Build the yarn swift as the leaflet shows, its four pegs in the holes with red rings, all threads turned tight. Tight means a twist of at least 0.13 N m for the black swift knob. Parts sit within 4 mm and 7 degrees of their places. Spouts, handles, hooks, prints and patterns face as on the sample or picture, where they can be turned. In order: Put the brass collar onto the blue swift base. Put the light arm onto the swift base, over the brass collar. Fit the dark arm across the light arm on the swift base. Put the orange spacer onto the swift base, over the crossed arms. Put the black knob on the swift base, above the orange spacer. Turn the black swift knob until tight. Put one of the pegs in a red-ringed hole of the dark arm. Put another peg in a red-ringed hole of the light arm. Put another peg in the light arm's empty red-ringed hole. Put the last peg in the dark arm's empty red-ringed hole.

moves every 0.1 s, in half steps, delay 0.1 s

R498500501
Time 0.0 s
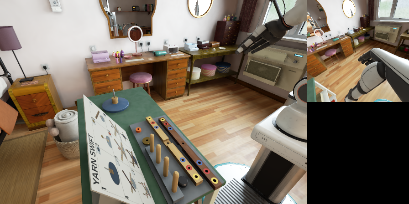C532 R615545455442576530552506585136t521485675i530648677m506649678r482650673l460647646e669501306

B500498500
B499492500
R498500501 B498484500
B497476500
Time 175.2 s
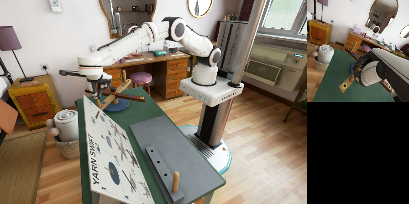C532 R423602429483598514491484598000t525561674i538589680m508568673r485561579l469559572e523520446

R503494507497500499500t499498500m500502500
R504494509496500501500t499498500i499501500m500503501
R503492512494502502500t499494501i499503499m500510502r500499502l500499502
R503490514494500502500t497484502i499507498m501520503r500500505
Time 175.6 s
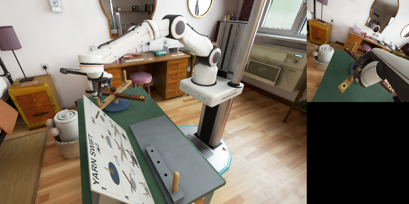C532 R423601430483598513492486599002t525557674i538591680m508570673r485561580l469559572e524517447

R503488514494500502500t497483502i498507498m501524504r500498505l501498507
R501474508i497502499r501495506l501499505
R501460504t499495501i497498500m500506502r500497506l502497505
R501450502m500500501r500500503l501498504
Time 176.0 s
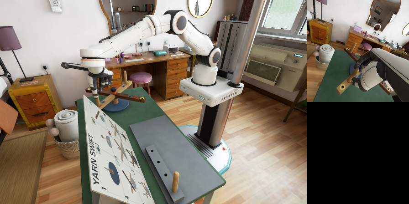C532 R423597432482598509492489599035t522540676i535597678m509595677r486557587l469557579e526513450

R506446498r500500503l501499504
R522444480i500499500r500500503
R542446460r500500503l501500502
R560464439500498500500r500500503l500501502
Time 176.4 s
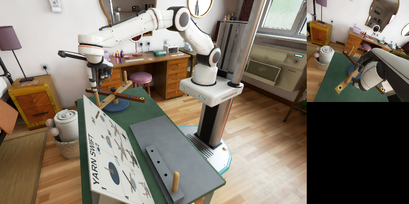C532 R426586429482598509492489599034t522539677i534595678m509594678r486557591l470555583e528509450

R571480429502494499500r500500502
R575494425501488497500
R575500425499484498500
R575504425497478499500
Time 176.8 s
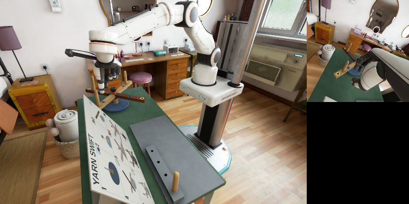C532 R441582413482598509485489598034t522539677i534594678m509594678r486557594l469556585e537505446

R574504427499472498500
R574506427499470498500
R574510425497470499500
R574512427497472499500
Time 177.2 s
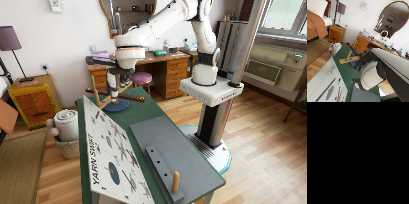C532 R457584396481598505465489593034t522539677i534594678m509594678r486557594l469556585e547499443

R574510427497472499500
R574512427499470498500
R572512428499470498500
R572514428497470499500
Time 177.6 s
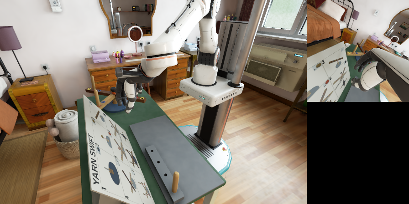C532 R474587379481598500446489583034t522539677i534594678m509594678r486557594l469556585e557496440

R571516429497470499500
R571516429497470499500
R572516428497470499500
R572518428497470499500
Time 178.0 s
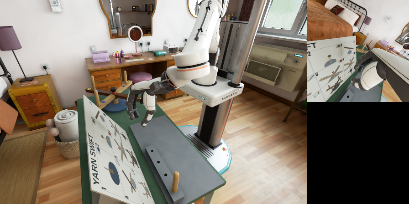C532 R489591362481598495428490569034t522539677i534594678m509594678r486557594l469556585e564495437

R572520428497472499500
R570520427497476499500
R570520427497480499500
R569522429499486498500
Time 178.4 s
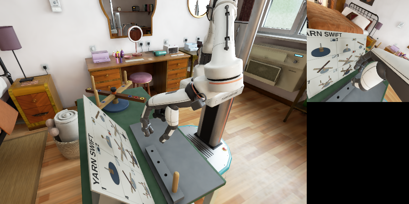C532 R505595345483598491416490554034t522539677i534594678m509594678r486557594l469556585e571497432

R566524433499492498500
R557524443497496499500
R546524454
R532522468
